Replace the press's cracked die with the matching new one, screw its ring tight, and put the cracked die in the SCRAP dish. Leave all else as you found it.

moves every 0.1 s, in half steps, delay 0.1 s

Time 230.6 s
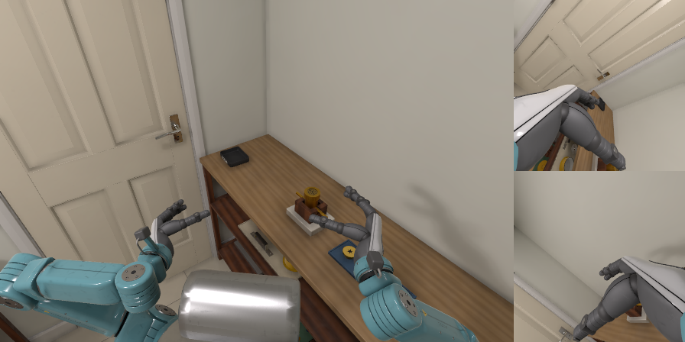C536 R535607364435492575576498565096t515488623i521606624m504606625e596665311 L456623381569495573567466434096t515512623i521394624m504394625e373633341

hold
R500496498 L500496498
R498486496e491494507 L498486496e496488484
R495472495e483486510 L497472494e493472473
R495458495502500500500e481476506 L495460495502500498500e492458469
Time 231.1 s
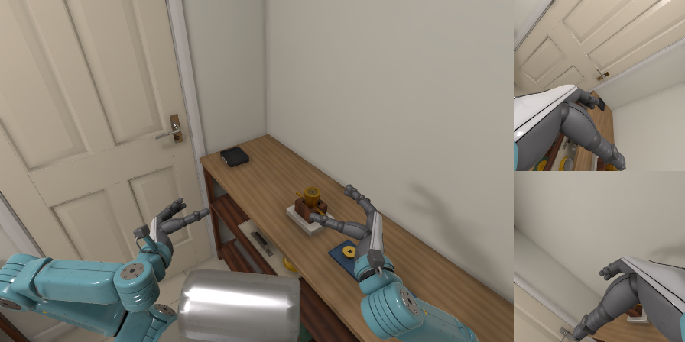C536 R535605364435492575576498565096t515488623i521606624m504606625e596664312 L455621381569495572567466434096t515512623i521394624m504394625e373632340

R498452496e480470503 L498452496e494452470
R500448498e478464503 L500448500e496450472
R500452500e480468501 L500454500e497450476
R500458500e483470496 L500458498e496450480
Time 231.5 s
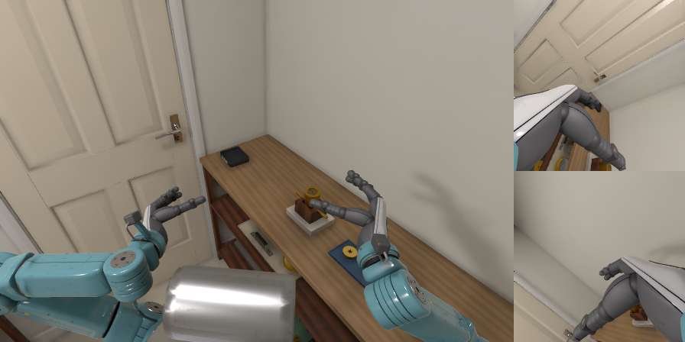C536 R534593363435492575576497565096t515488623i521606624m504606625e590655313 L455609380569494572567466434096t515512623i521394624m504394625e372620332

R500460500e485470494 L498460500e496450480
R500458500e485470494 L500458500e497448480
R500458500e485470494 L500458500e498448482
R500458500e485470494 L500458500e498448482
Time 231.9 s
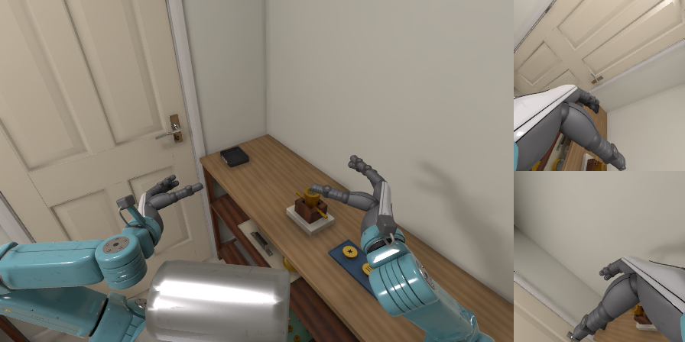C536 R534583363435492575576497565096t515488623i521606624m504606625e587649312 L455600380569494572567466434096t515512623i521394624m504394625e371609328

R500456502e483468494 L500458502e500448482
R502458502e485468494 L500458502e500448484
R502462502e485472494 L502462502e500448484
R502462504e483472496 L502460502e500448484
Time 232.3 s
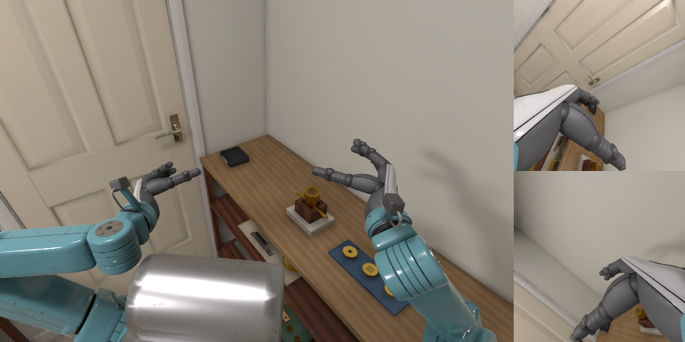C536 R535575363435492575576497565096t515488623i521606624m504606625e584643311 L455592380569494573567466434096t515512623i521394624m504394625e371600325

R501460504e484470498 L502460502e500448486
R500462502e482472500 L500460502e500448488
R502468504e482478500 L502468504498500502500e500448488
R503480506498500500500e484488500 L502478504e502452488
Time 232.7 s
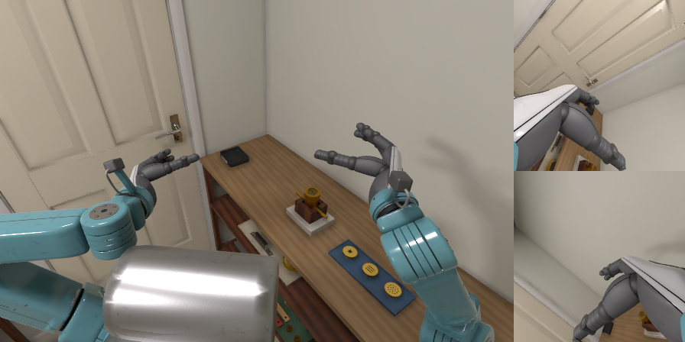C536 R535566364435492575576497565096t515488623i521606624m504606625e580636310 L455583381569495573567466434096t515512623i521394624m504394625e371586321

R505492505e487498506 L502492504e501472494
Re491504507
hold
hold
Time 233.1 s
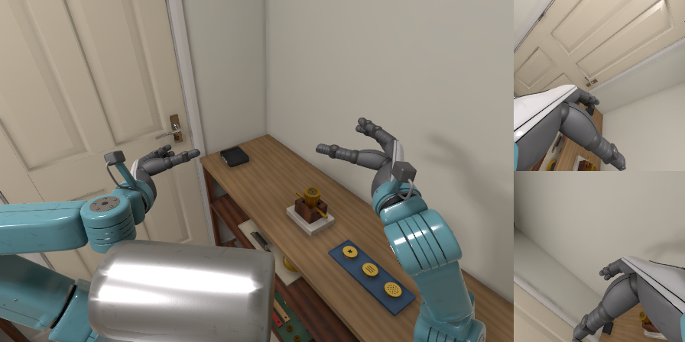C536 R535566365435492575576498565096t515488623i521606624m504606625e578637311 L456582382569496573567466434096t515512623i521394624m504394625e371583321

hold
hold
B503503497
B508509492
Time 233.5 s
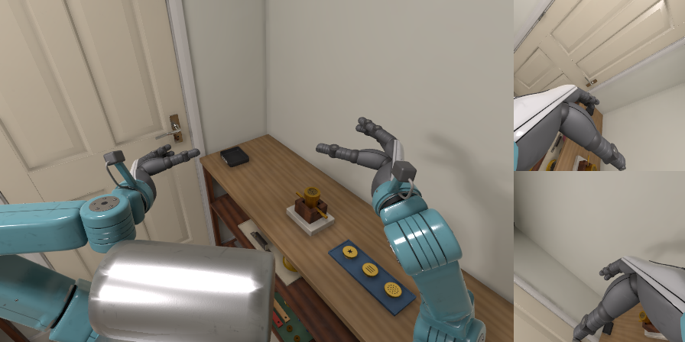C536 R536565364435492576576498565096t515488623i521606624m504606625e578636311 L456582382569495572567466434096t515512623i521394624m504394625e371583322

B515517486
B522524480
B529531474
B534536469
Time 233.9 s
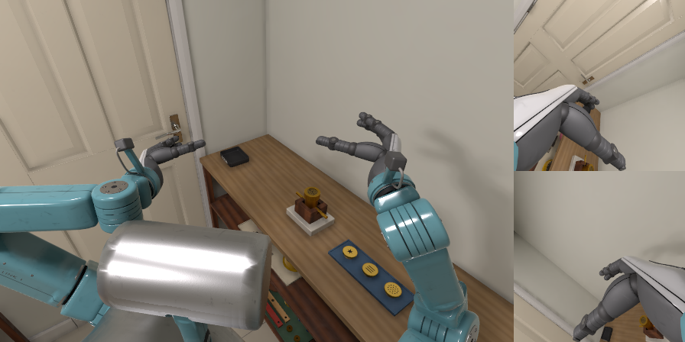C536 R538565373440492579580498560096t515488623i521606624m504606625e577636317 L459582395573495568563466430096t515512623i521394624m504394625e371583340

B538540465
B541544462
B544546460
B545547459
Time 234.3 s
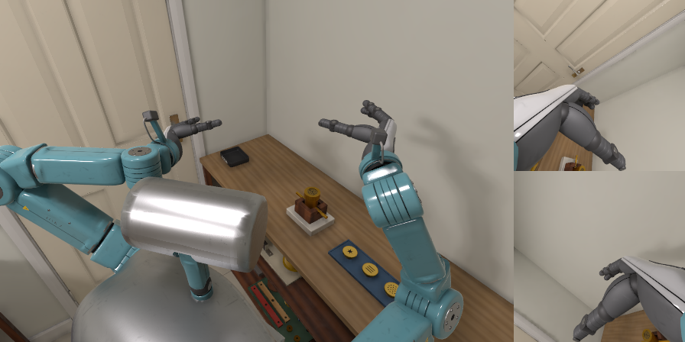C536 R543565389449492586586498551096t515488623i521606624m504606625e575636329 L468582421581495559554466423096t515512623i521394624m504394625e374583376

B545547459
B544546460
B542544462
B538540465
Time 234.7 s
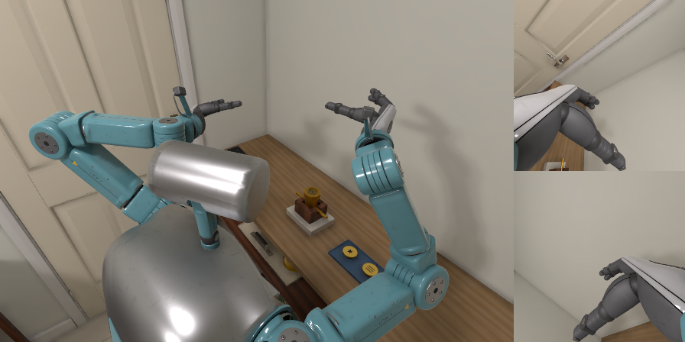C536 R551565407461492592592498539096t515488623i521606624m504606625e576636343 L481582447587495548544466417096t515512623i521394624m504394625e382583414

B533535469
B528530474
B523525479
B516518485
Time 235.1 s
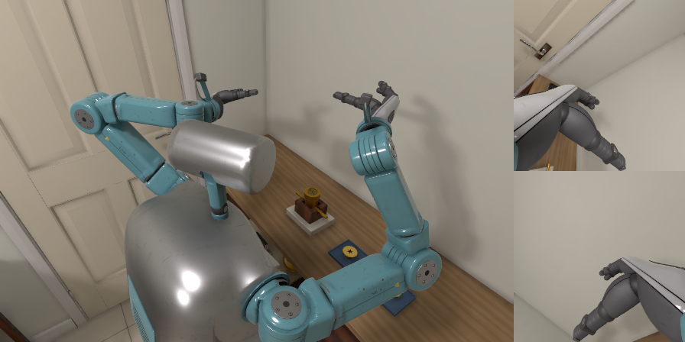C536 R558565416468492594595498532096t515488623i521606624m504606625e577636350 L490582462591495541538466414096t515512623i521394624m504394625e388583435

B509510491
hold
hold
hold
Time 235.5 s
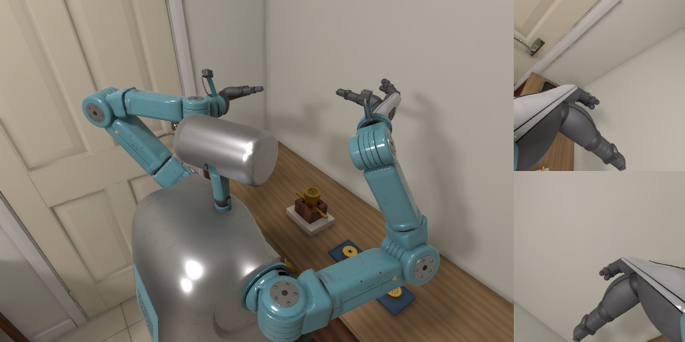C536 R560565419470492595595498530096t515488623i521606624m504606625e577636353 L493582466592495539536466413096t515512623i521394624m504394625e392583444

hold
hold
hold
hold
L498500502
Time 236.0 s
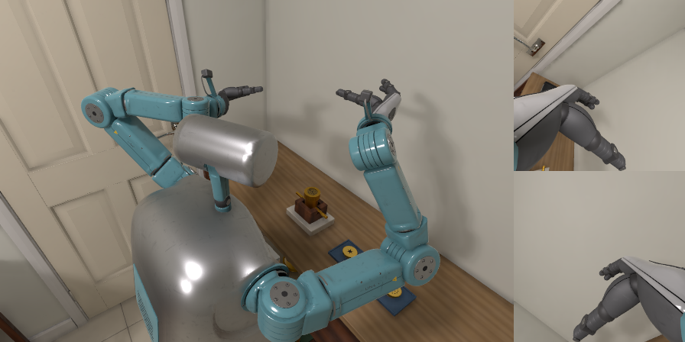C536 R560565418470492595595498530096t515488623i521606624m504606625e577636353 L493582466592495539536466413096t515512623i521394624m504394625e392583443

L495498509
L488496518
L481496527498498502500e484520516
L476498537e478528519
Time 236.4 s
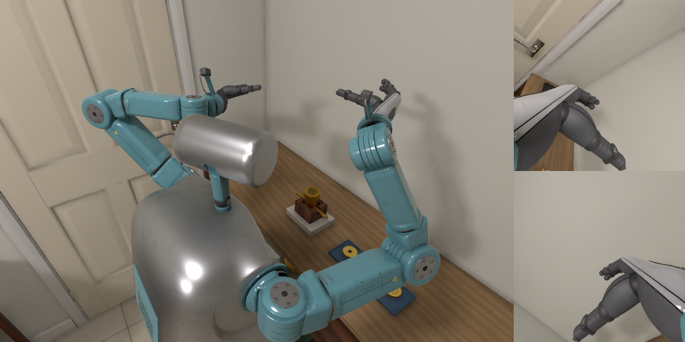C536 R560565419470492595595498530096t515488623i521606624m504606625e577636353 L491581469592496540536466413096t515512623i521394624m504394625e390586446

L472498546496500502500e474538530
L469504556497502504500e473548538
L468510563497502506500e474556546
L470520566495504511500e478562551
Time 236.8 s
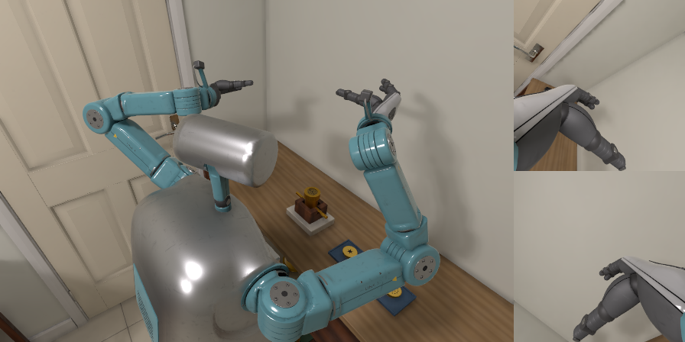C536 R559565419470492595595498530096t515488623i521606624m504606625e577636353 L484582481592500539536465414096t515512623i521394624m504394625e384596454

L477530569496508513500e483570557
L487542570496512515500e492576564
L500554564498518518500e502580566
L517562556501522522500e515580571
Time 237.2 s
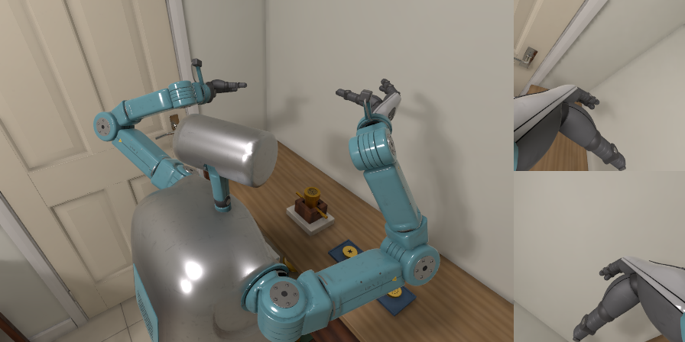C536 R559565419470492595595498530096t515488623i521606624m504606625e577636353 L482591495595512529531467411096t515512623i521394624m504394625e382612468

L536570546503528526500e531576573
L555576533506534530500e546572573
L572576515512540533500e562566573
L586576497518544534500e576558573
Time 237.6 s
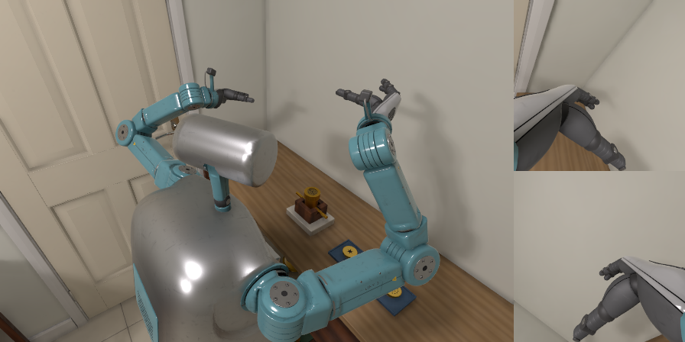C536 R559565419470492595595498530096t515488623i521606624m504606625e577636353 L493607501595531506514476404096t515512623i521394624m504394625e392628484

L596574478525548535500e587548566
Re500500500 L602566461531550536500e594532559
L604564446535552536500e597518550
L600556433541554535500e600504540
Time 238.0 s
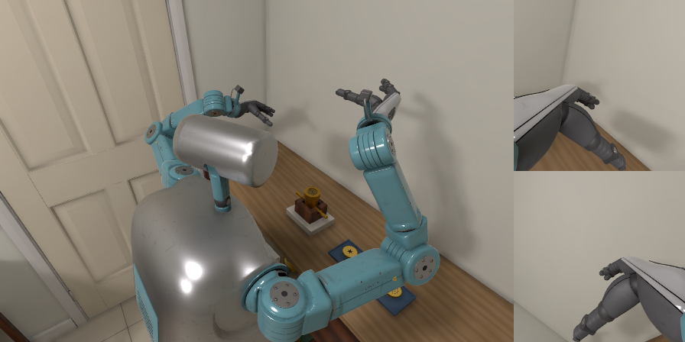C536 R559565419470492595595498530096t515488623i521606624m504606625e577636353 L514623493581556482481497402096t515512623i521394624m504394625e412636496

L591556426547552534500e601500532
L581550425548550532500e598490522
L571546426550548530500e590480513
L560540430550544528500e581472506
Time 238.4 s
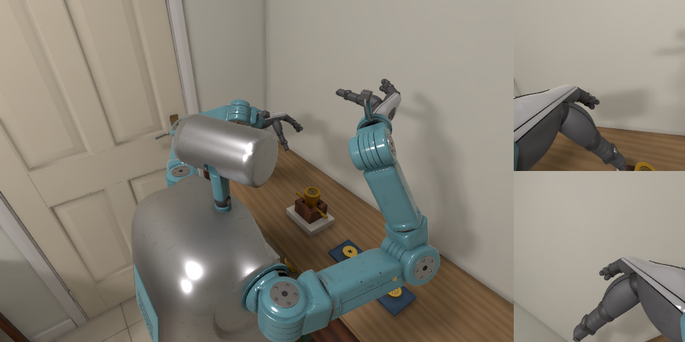C536 R560565419470492595595498530096t515488623i521606624m504606625e577636353 L529634479559578480448518417096t515512623i521394624m504394625e428635501

L549538437548540526500e576468498
L540534447545536522500e564466494
L533530456541530519500e554470493
L524524465534526516500e545474490
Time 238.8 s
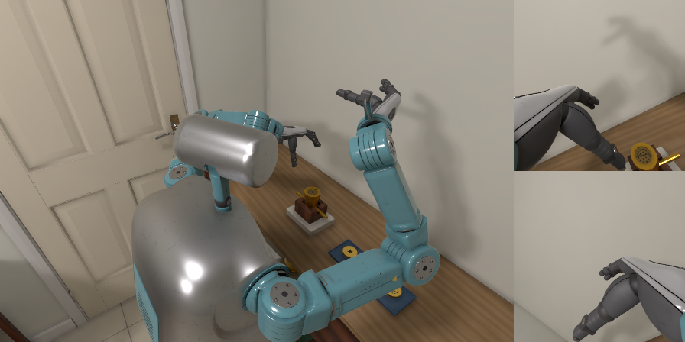C536 R560565419470492595595498530096t515488623i521606624m504606625e577636353 L539643465538592498421532447096t515512623i521394624m504394625e448626500

L517520474528520513500e533480492
L512514482521514509500e525484493
L507508489515510506500
L503504494
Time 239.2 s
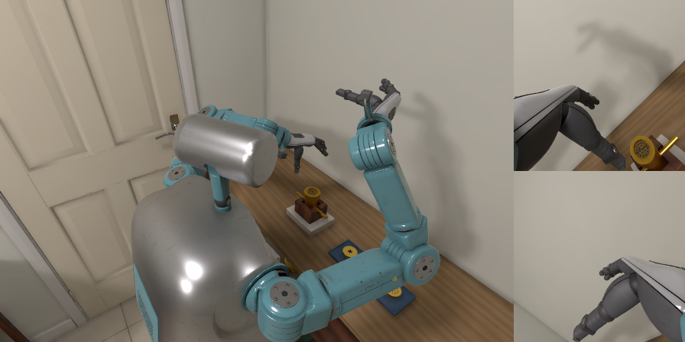C536 R559565419470492595595498530096t515488623i521606624m504606625e577636353 L541646461531594510413533463096t515512623i521394624m504394625e453623499

hold
hold
L500500500
hold
R505512495496500497500t500505501i500495501m500494500 L502508500499502504500t500495501i500505501m500506500
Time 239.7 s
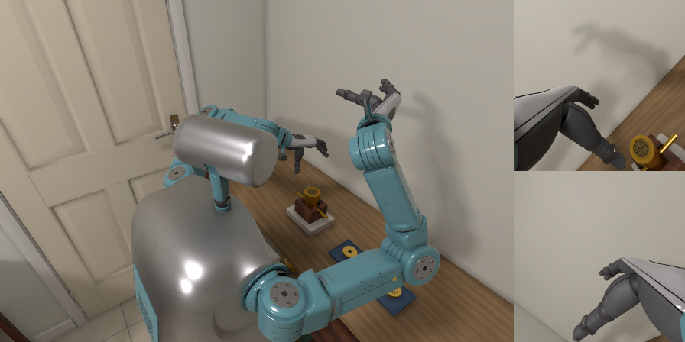C536 R560565419470492595595498530096t515488623i521606624m504606625e577636353 L542646461531594511413533463096t515512623i521394624m504394625e454623498

R513536488489498489500t500511501i500489501m500489500 L506522497497506510500t500489501i500511501m500511500
R523562477479496480500t500511501i500488501m500488500 L507534495496510517500t500489501i500512501m500512500
R532584470472494471500t500512500i500488500m500488500 L509538495496512519500t500498500i500503500m500499500
R536598465468494468500t500503500i500499500m500499500 L507536495496512519500t500490501i500505501m500502500
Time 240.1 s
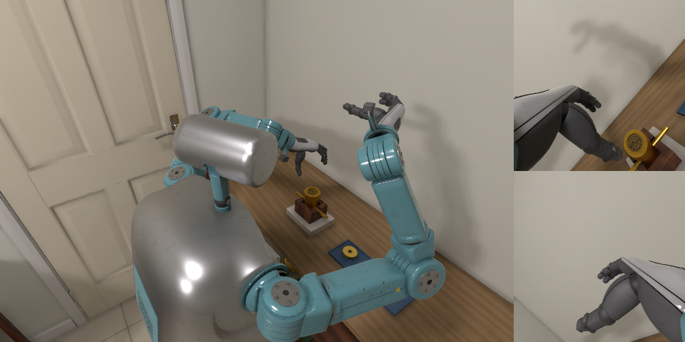C536 R564578414468510594594489533077t515500624i521592626m504593625e580644344 L543653460522597507408523469082t515502624i521406626m504404625e456625498

R538604463465494466500t500514501i500492501m500496500 L507536495496510517500t500498500i500502500m500503500
R538606463463494466500t500504500i500497500m500496500 L509536495496510517500t500496500i500503500m500505500
R538606463463494466500i500497500 L509536493496510517500i500501499m500505500
R536608465463492464500i500499499m500496500 L507534495496510517500t500488500i500506500m500504500
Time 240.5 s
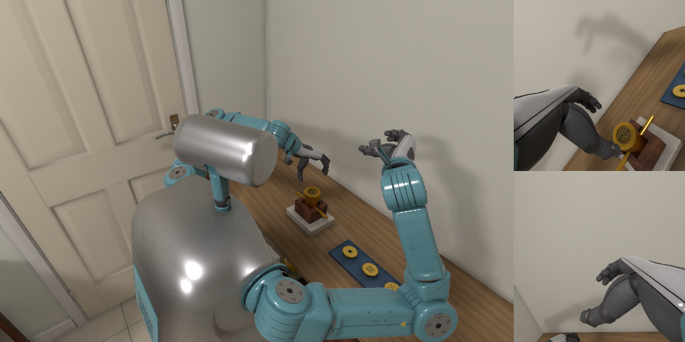C536 R572602406470541586588476541065t515508625i521587626m504589625e581655327 L544661459509600503404510475075t515498625i521409626m504407625e460627498

R536608465463492464500t500510500i500495500m500496500 L505530495496510515500t500499500i500501500m500502500
R536608465463494464500t499500500i500500499m500499500 L506524497497506510500
R536608465463494466500t500498500i500501500 L504514498499504506500
R536608465463494466500 L502506500499502504500
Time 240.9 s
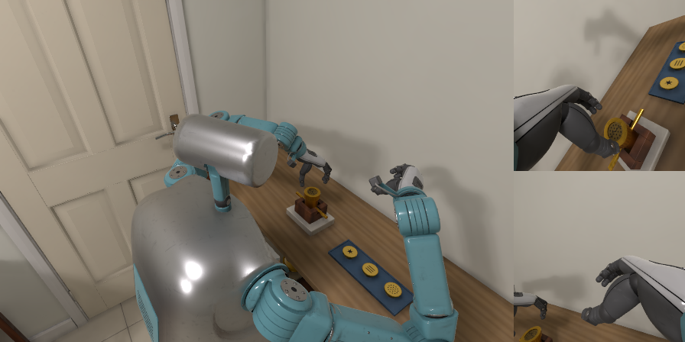C536 R580627398481568570578467553061t515510625i521586625m504586625e577664312 L545666458501600500402501481071t515496625i521410626m504409625e462628497

R534608465463494464500 L500502500
R534608465463494464500 Lt500501500
R534610465463494466500
R534610467463494466500
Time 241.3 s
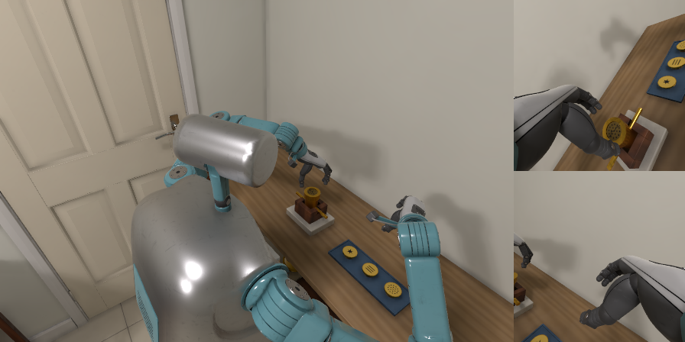C536 R588651390498587549567465566064t515507625i521587626m504586625e570669298 L545666458500600500402500481072t515497625i521410626m504409625e462628497

R534612467465494464500
R532608468465494466500
R530602468468494468500
R525584475472496473500
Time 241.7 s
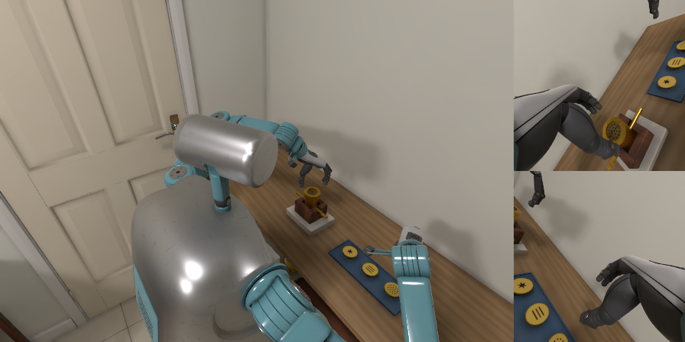C536 R596674382520595526555468577064t515507625i521587626m504587625e563671287 L545666458500600500402500481072t515497625i521410626m504409625e462628497

R516558484482496482500
R509534491489498489500
R505518493493500495500
R504508498
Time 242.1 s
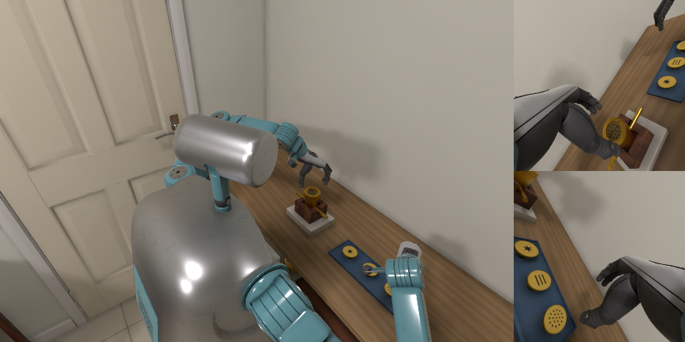C536 R599683379528594517550471581064t515507625i521587626m504587625e561672284 L545666458500600500402500481072t515497625i521410626m504409625e462628497

R502502500
R500500500500500500500
hold
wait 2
L498522500
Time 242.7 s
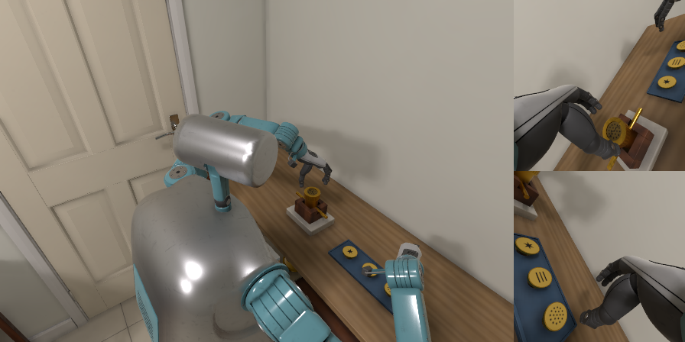C536 R599684379528595516550471581064t515507625i521587626m504587625e561672284 L545666458500600500402500481072t515497625i521410626m504409625e462628497

L498544500t500493500i500504500m500503500
L498550500t500499500i500501500m500502500
L498546500t500495500i500503500m500503500e496516502
L498540500t500502500i500499500m500501500
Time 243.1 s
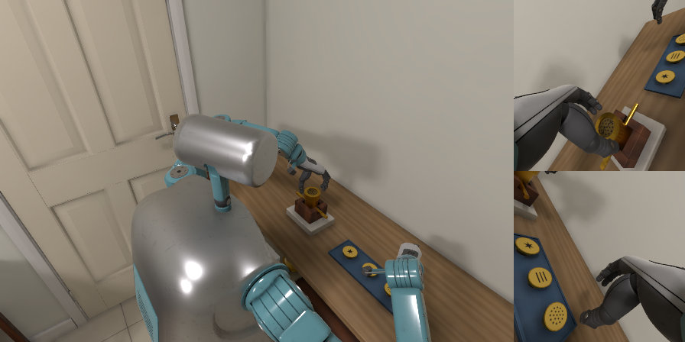C536 R599684379528595516550471581064t515507625i521587626m504587625e561672284 L544675458500600500402500481067t515494625i521412626m504412625e462633498

L500534500m500499500
L500520500m500499500
L500508500
hold
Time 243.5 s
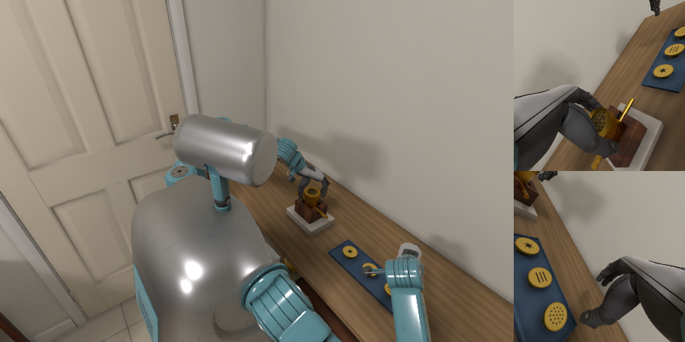C536 R599684379528595516550471581064t515507625i521587626m504587625e561672284 L544680458500600500402500481069t515495625i521411626m504411625e462635498

hold
Lt500499500i500501500m500503500
Lt500494500i500507500m500508500
Lt500490500i500511500m500512500
L500500500500498500500t500490500i500510500m500512500
L500500500t500491500i500498500m500498500
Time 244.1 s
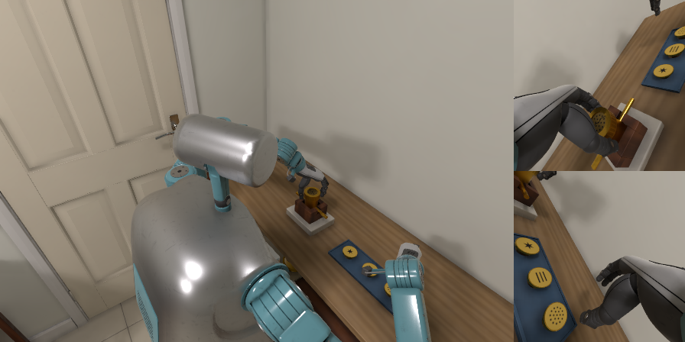C536 R599684379528595516550471581064t515507625i521587626m504587625e561672284 L545680458500600500402500481055t515489625i521419626m504418626e462635498

Lt500497499i500503499m500502499
L498500500500498500500t501484498i500512498m500507498
L500500500500494500500t502475495i499522496m500514497
L500500500500482500500t502471493i499522496m500514497
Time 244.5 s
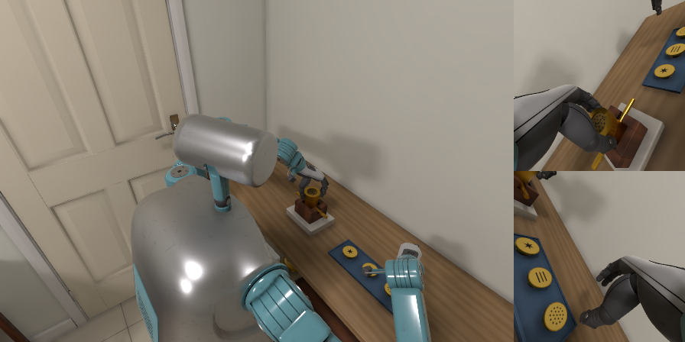C536 R599684379528595516550471581064t515507625i521587626m504587625e561672284 L544680458500600500402500479053t515486625i521419625m504418625e462635498

L500500500500470500500t503468492i499523496m500515497
L500500500500452500500m501515497
L500500500500430500500
L500500500500406502500i498523495
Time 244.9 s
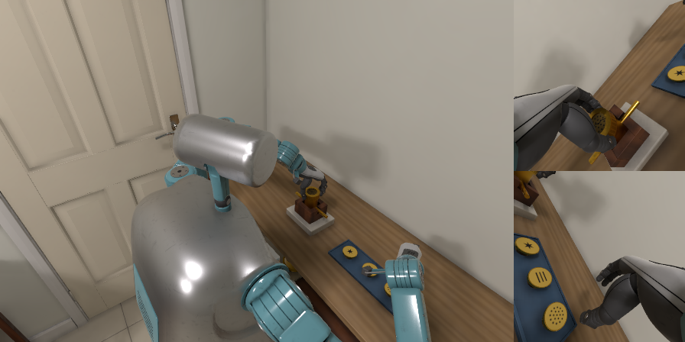C536 R599684379528595516550471581064t515507625i521587626m504587625e561672284 L545680458500600500412500453050t513485624i523421625m504418626e469634495

L498500500500388502500e592462446
L498502498500380502500e590422430
L498502498500378502500e580404417
L496502499500378502500e571412408
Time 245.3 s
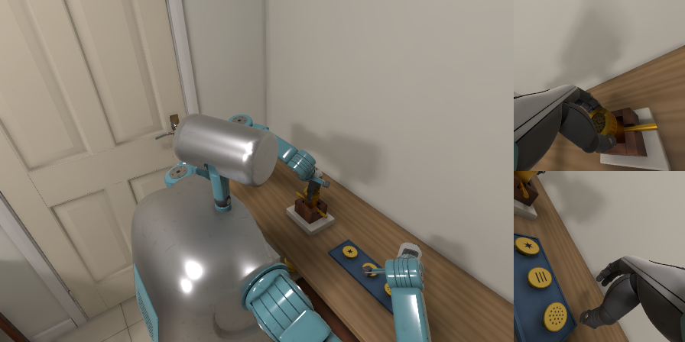C536 R599684379528595516550471581064t515507625i521587626m504587625e561672284 L545680459500600500473500404050t516485624i522421625m504419626e487620482

L496500499500378502500e562442414
L496500499500378502500e551476429
L496500497500378500500
L496500497500378500500
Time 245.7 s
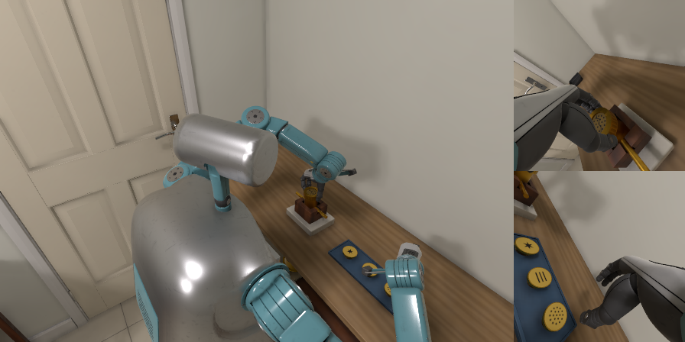C536 R599684379528595516550471581064t515507625i521587626m504587625e561672284 L545680460500600500559500419050t518485624i522421625m504419626e498614467

L496500497498378502500
L495500495498378502500e517536492
L495500495500378500500t499467492
L495500495500378500500
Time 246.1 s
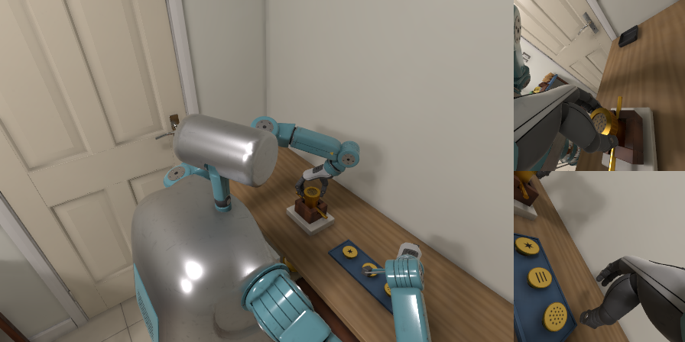C536 R599684379528595516550471581064t515507625i521587626m504587625e561672284 L545680460500600500600500495050t518487624i522422625m504421626e502622466

L497500494498378500500
L498500496498380500500e455502558
L498500496498380500500
R500500500 L499500496498378500500
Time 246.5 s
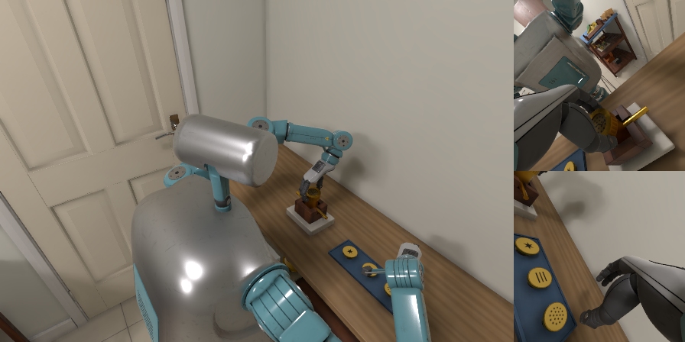C536 R599684379528595516550471581064t515507625i521587626m504587625e561672284 L544680459500600501567499575050t516487624i522422625m504421626e492622477

L499500496498378500500
L499500496498378500500
L499500496498382498500
L502500498496402499500
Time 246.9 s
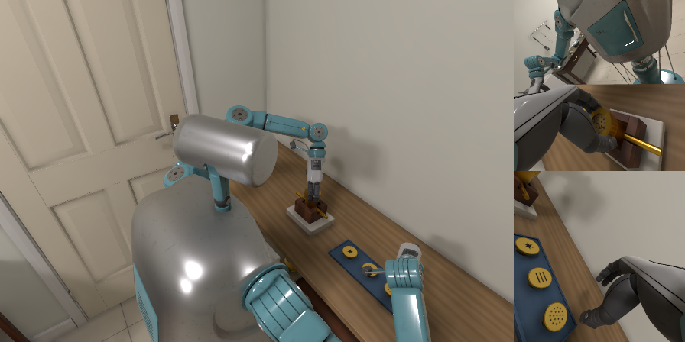C536 R599684379528595516550471581064t515507625i521587626m504587625e561672284 L544680459500600502494498600050t515487624i522422625m504421626e477619488

L502498498496426499500
L502498498498458498500
hold
L502498500500498500500
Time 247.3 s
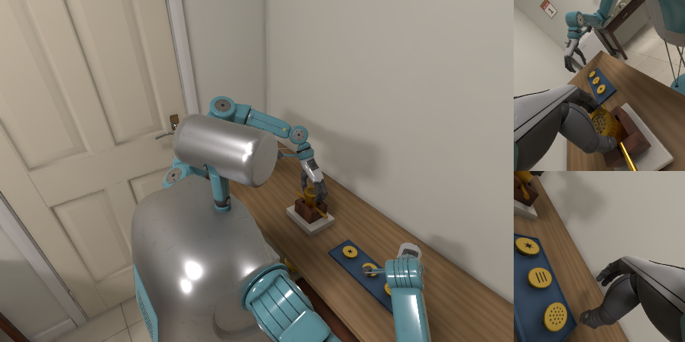C536 R599684379528595516550471581064t515507625i521587626m504587625e561672284 L544680458500600500441500581050t515487624i521422625m504420626e465612492

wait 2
L502500500t501474495i499515497m501510497
Lt500491499i500505499m500504499
L500500500500502500500t500501500i500499500m500499500
L500502500500504500500t500501500i500499500m500499500
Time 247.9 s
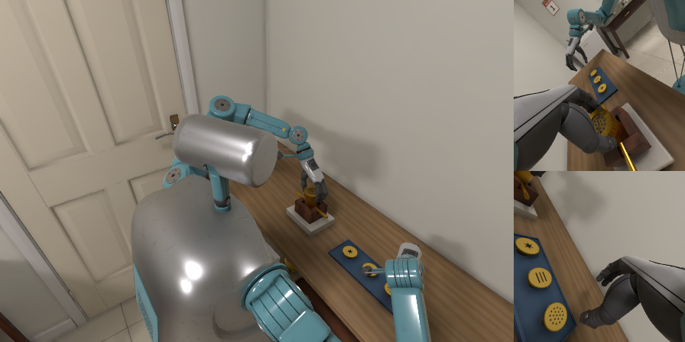C536 R599684379528595516550471581064t515507625i521587626m504587625e561672284 L544680458500600500441500581052t515488624i522422625m504420626e465612492

L500500500500506500500t500501500i500498500m500498500
L500500500500514500500t500501500i500498500m500498500
L500502500500538500500t500505500i500495500m500495500e528520496
L500502500500566500500t500505500i499495500m500495500
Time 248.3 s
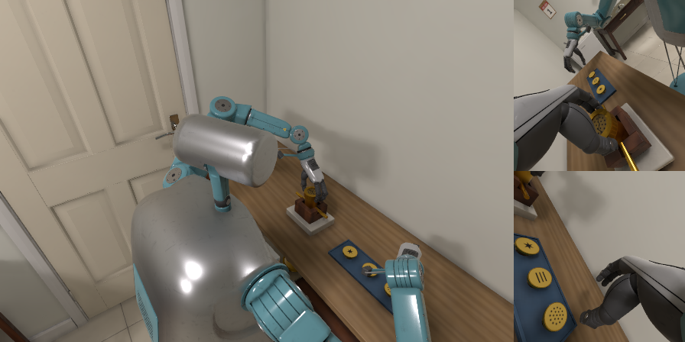C536 R599684379528595516550471581064t515507625i521587626m504587625e561672285 L544680458500600500449500586057t515490624i522419625m504418626e468614492

L500502502500590500500t500503500m500497500
L500500502500606500500t500499500
L500500502500614500500i500499500
L502500500500616502500e596518427
